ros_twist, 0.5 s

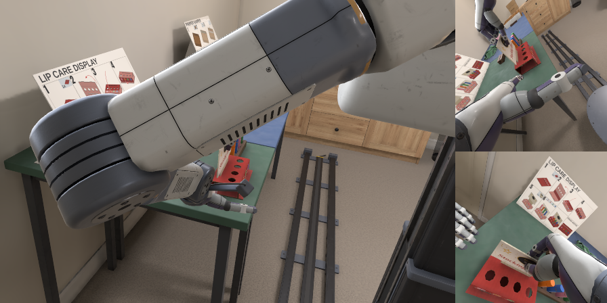R 400 -212 912, 1 0 -100, 100 8 1, 0, tips 15 40 124, 23 52 126, 7 53 125, -10 43 56, -22 41 51. L 351 25 819, -4 -2 -100, -29 96 -1, 96, tips 123 -21 42, 27 -144 97, 4 -153 102, -18 -145 97, -39 -123 85. Base. Camera 113 626 1350, 28 -84 -46, -93 -36 10

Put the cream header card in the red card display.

right_twist: {linear: {x: 0.000, y: -0.001, z: -0.013}, angular: {x: 0.00, y: 0.00, z: 0.00}}
right_gripper: {position: 0.000}
right_thumb: {thumb_x: 0.000, thumb_y: 0.000, thumb_z: 0.000}
right_index: {index_x: 0.000, index_y: 0.000, index_z: 0.000}
right_middle: {middle_x: 0.000, middle_y: 0.000, middle_z: 0.000}
right_ring: {ring_x: 0.000, ring_y: 0.000, ring_z: 0.000}
right_little: {little_x: 0.000, little_y: 0.000, little_z: 0.000}
left_twist: {linear: {x: 0.000, y: 0.000, z: 0.000}, angular: {x: 0.00, y: 0.00, z: 0.00}}
left_gripper: {position: 0.096}
left_thumb: {thumb_x: 0.000, thumb_y: 0.000, thumb_z: 0.000}
left_index: {index_x: 0.000, index_y: 0.000, index_z: 0.000}
left_middle: {middle_x: 0.000, middle_y: 0.000, middle_z: 0.000}
left_ring: {ring_x: 0.000, ring_y: 0.000, ring_z: 0.000}
left_little: {little_x: 0.000, little_y: 0.000, little_z: 0.000}
cmd_vel: {linear: {x: 0.000, y: 0.000}, angular: {z: 0.000}}
